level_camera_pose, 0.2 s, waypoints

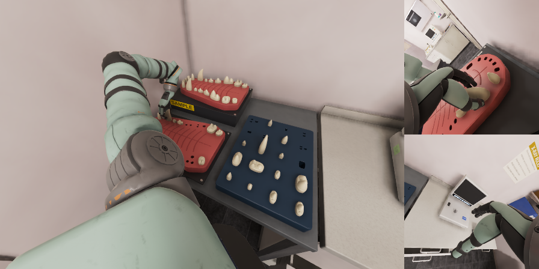R 436 -21 -19, 0 100 0, 85 0 52, 81, tips 13 -10 103, 18 89 104, 3 90 105. L -199 426 569, 0 100 0, 40 0 92, 31, tips 14 -17 105, 21 -61 106, 6 -62 105. Base. Head 58 44. Camera 468, -4 71 70, 100 5 0
R609495245500600500585500552081t500500500i500500500m500500500 L450606392500600500540500592031t500500500i500500500m500500500 B500500500 E500500

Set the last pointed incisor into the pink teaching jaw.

L451599392500600500540500592033t499501499i500499500m500499500
